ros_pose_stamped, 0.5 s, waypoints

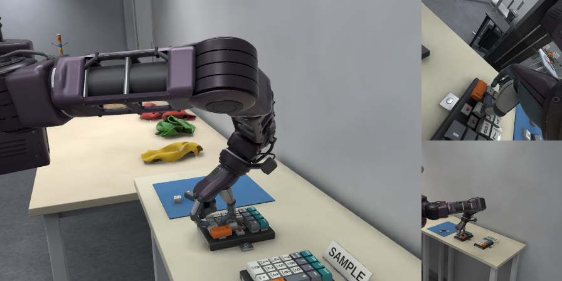R 372 -210 28, 2 0 -100, -97 25 -2, 13, tips 15 20 90, 15 55 92, 5 38 53, -8 35 47, -19 35 43. Base. Camera -20 -859 428, 50 82 -29, 85 -53 -4
pose: {position: {x: 0.3715, y: -0.2101, z: 0.0285}, orientation: {x: -0.612, y: 0.791, z: -0.008, w: 0.008}}
gripper: {position: 0.0133}
thumb: {thumb_x: 0.0148, thumb_y: 0.0204, thumb_z: 0.0901}
index: {index_x: 0.0148, index_y: 0.0549, index_z: 0.0922}
middle: {middle_x: 0.0054, middle_y: 0.0376, middle_z: 0.0526}
ring: {ring_x: -0.0082, ring_y: 0.0354, ring_z: 0.0472}
little: {little_x: -0.0191, little_y: 0.0348, little_z: 0.0426}
base: {forward: 0.0000, left: 0.0000, turn_left: 0.000}

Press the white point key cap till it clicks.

pose: {position: {x: 0.3890, y: -0.2120, z: 0.0237}, orientation: {x: -0.611, y: 0.790, z: -0.033, w: 0.027}}
gripper: {position: 0.0117}
thumb: {thumb_x: 0.0148, thumb_y: 0.0219, thumb_z: 0.0901}
index: {index_x: 0.0144, index_y: 0.0555, index_z: 0.0910}
middle: {middle_x: 0.0054, middle_y: 0.0369, middle_z: 0.0589}
ring: {ring_x: -0.0082, ring_y: 0.0344, ring_z: 0.0524}
little: {little_x: -0.0181, little_y: 0.0338, little_z: 0.0450}
